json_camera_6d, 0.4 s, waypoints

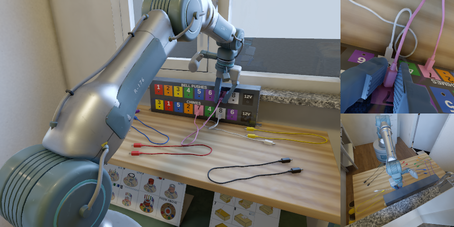R 195 -57 975, -5 83 56, -92 -26 30, 15. Base. Camera 460, -3 -91 -40
{"arm": {"position": [0.195, -0.057, 0.975], "rotation": [-0.394, 0.501, -0.771, -0.918, -0.259, 0.301], "gripper": 0.015}, "base": [0.000, 0.000, 0.000]}

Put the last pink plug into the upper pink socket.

{"arm": {"position": [0.194, -0.062, 0.969], "rotation": [-0.393, 0.500, -0.771, -0.918, -0.258, 0.301], "gripper": 0.021}, "base": [0.000, 0.000, 0.000]}
